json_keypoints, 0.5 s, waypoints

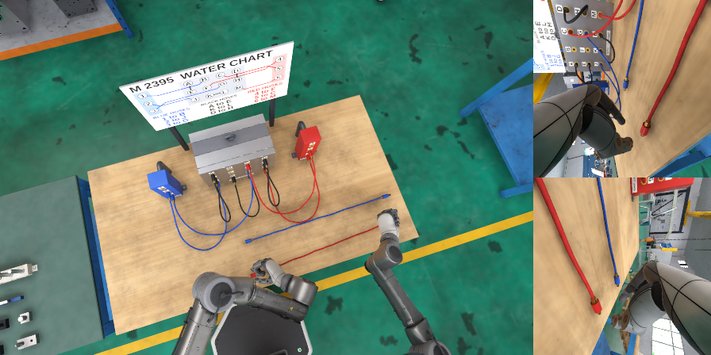R 443 -717 56, 5 -76 -65, 100 7 -1, 14, tips 15 30 134, 16 72 135, 7 47 80, -11 43 71. L 402 -107 56, -5 76 -64, -100 -6 0, 14, tips 15 -29 134, 16 -72 135, 7 -46 80, -11 -43 71. Base. Camera 459 -161 1350, 23 -8 -97, -30 -95 1
{"right": {"points": [436.7, -625.7, 134.0, 425.7, -717.8, 56.0, 459.3, -715.4, 55.7], "thumb": [15.1, 29.7, 134.4], "index": [16.4, 72.2, 135.5], "middle": [6.6, 46.9, 79.8], "ring": [-10.8, 43.2, 71.1]}, "left": {"points": [408.4, -198.9, 133.2, 385.5, -108.3, 56.1, 419.3, -106.1, 56.0], "thumb": [15.1, -29.2, 133.9], "index": [16.3, -72.2, 135.4], "middle": [7.1, -46.4, 79.9], "ring": [-10.7, -43.2, 71.3]}, "base": [0.0, 0.0, 0.000]}

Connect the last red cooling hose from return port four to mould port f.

{"right": {"points": [430.4, -618.2, 101.7, 418.1, -710.8, 24.6, 451.4, -709.2, 24.6], "thumb": [15.7, 30.6, 134.4], "index": [16.3, 70.9, 135.5], "middle": [6.2, 47.4, 79.8], "ring": [-10.9, 43.2, 71.1]}, "left": {"points": [406.4, -196.3, 102.9, 384.2, -105.4, 25.8, 418.1, -103.6, 25.7], "thumb": [15.2, -29.3, 133.9], "index": [16.2, -71.8, 135.3], "middle": [7.0, -46.2, 79.8], "ring": [-10.7, -43.3, 70.7]}, "base": [0.1, 0.0, 0.000]}
